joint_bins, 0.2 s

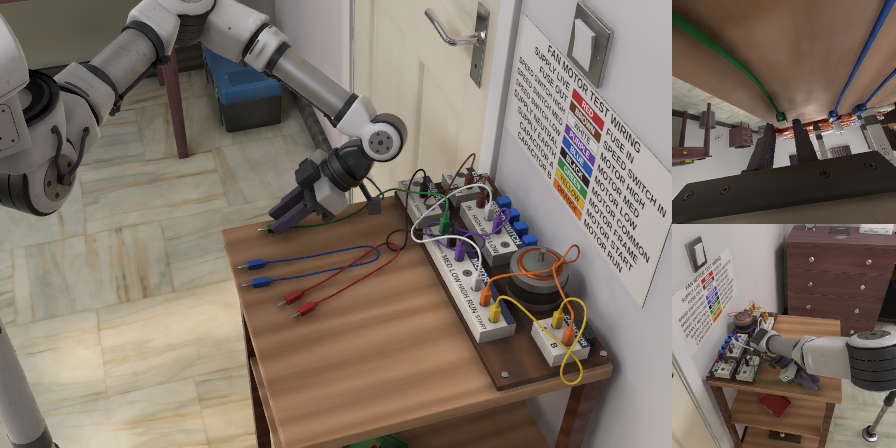R joints -33 101 117 98 56 105 149, 593 -17 845, -69 33 -65, -43 -90 0, 24. Torso joints 623. Base. Camera 80 -944 1802, 41 61 -68, 83 -56 -1

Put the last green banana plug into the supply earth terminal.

128 125 130 127 130 127 128 57 128 128 128 128
